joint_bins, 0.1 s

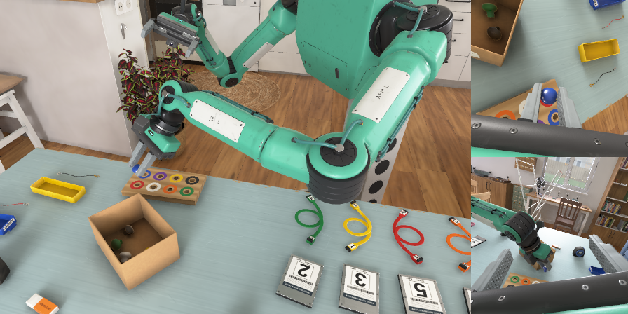R joints 31 29 -16 124 -106 54 -38, 573 -91 332, 49 87 -7, 81 -42 40, 110. L joints 67 29 -74 95 41 -75 -86, 717 96 101, 58 -8 -81, 38 -86 35, 23. Torso joints 615. Camera 736 787 589, -30 -76 -58, -93 38 -1

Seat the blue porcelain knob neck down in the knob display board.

128 128 128 128 128 128 128 255 130 122 116 130 111 128 120 32 128
